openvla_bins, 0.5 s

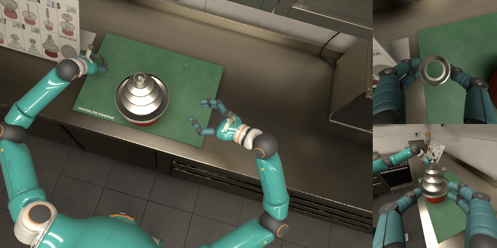R 40 -38 987, -78 -43 45, 59 -75 31, 50, tips 0 -34 145, 12 33 147, -12 33 146. L -358 -254 1251, 15 -32 94, 86 52 4, 43, tips 0 30 145, 12 -33 146, -12 -28 147. Base. Camera 2090, 8 -33 -94

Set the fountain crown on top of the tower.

128 128 128 128 128 128 100 128 128 128 128 128 128 128 128 128 164 139 45 122 147 189 57 128 128 128 128 128 128 128 128 128 128 128 128
